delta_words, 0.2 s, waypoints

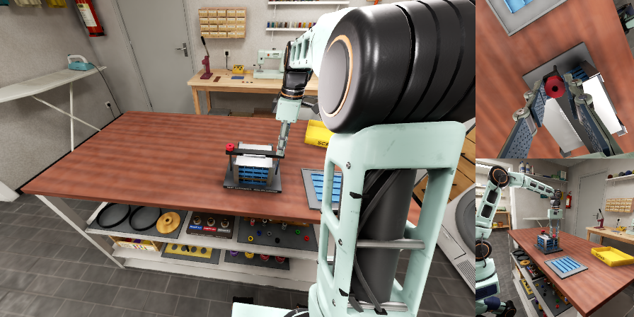R 155 365 498, 0 100 0, -36 0 -93, 28. Base. Head 6 40. Camera 519, 0 64 77, 100 0 0

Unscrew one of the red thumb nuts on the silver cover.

R left 2 up 1 away 1 ccw 52 tipleft 1 close 9 B500500500 E499500
